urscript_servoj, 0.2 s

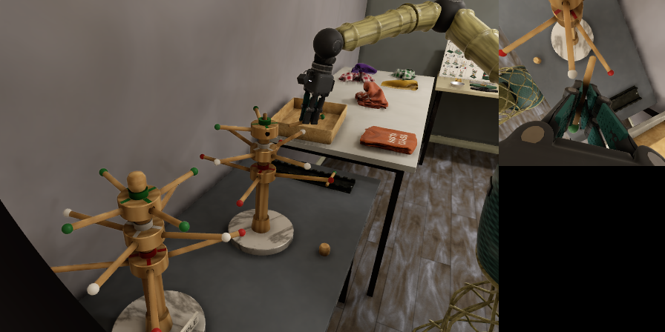R joints 123 43 64 110 -70 -71 12, 708 -128 358, 11 12 -99, 76 -65 0, 10. Torso joints 619. Camera 330 903 756, 44 -76 -47, -86 -51 2
servoj([2.1523, 0.7433, 1.1144, 1.9241, -1.2257, -1.2428, 0.2014])
rq_move(232)
set_torso([0.619])

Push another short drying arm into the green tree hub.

servoj([2.1865, 0.6614, 1.1366, 1.9266, -1.1845, -1.2466, 0.3716])
rq_move(254)
set_torso([0.618])
